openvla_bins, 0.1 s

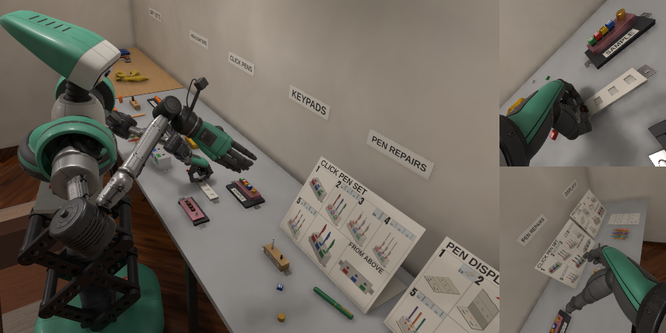R -33 -54 1019, 47 17 87, 66 59 -47, 96, tips 15 -12 123, 21 106 124, 4 106 125, -13 107 122, -28 104 102. L -206 61 1556, -6 84 54, -87 23 -45, 7, tips 17 -31 106, 18 -63 108, 6 -43 74, -10 -40 66, -21 -39 60. Base. Camera 919, 6 -84 -54

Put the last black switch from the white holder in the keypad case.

128 128 128 128 128 128 255 128 128 128 128 128 128 128 128 128 128 128 128 128 128 128 128 128 128 128 128 128 10 128 128 128 128 129 128 128 128 128 128 128 128 128 128 128 128 128 128
